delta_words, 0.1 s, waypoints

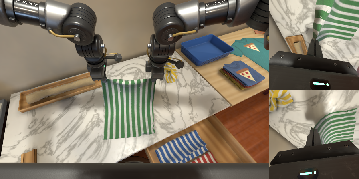R 92 453 389, 1 99 15, -1 15 -99, 2. L -146 453 385, 1 99 14, 0 14 -99, 2. Base. Head 0 54. Camera 1465, 0 81 58, 100 0 0

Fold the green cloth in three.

R up 27 near 5 tipnear 2 close 2 L up 27 near 4 tipnear 2 close 2 B500500500 E501500
